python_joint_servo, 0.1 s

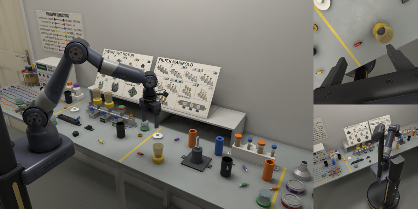R joints 53 42 68 0 70 -38, 376 -421 204, 0 1 -100, -26 -96 -1, 82. Torso joints 576. Base. Camera -588 -1071 853, 76 48 -43, 53 -85 -1
arm.servo_j([0.929, 0.733, 1.189, 0.005, 1.225, -0.665])
arm.gripper.move(0.082)
torso.move(0.576)
base.move(0.000, 0.000, 0.000)

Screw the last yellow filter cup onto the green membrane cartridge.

arm.servo_j([0.990, 0.822, 1.126, -0.002, 1.200, -0.901])
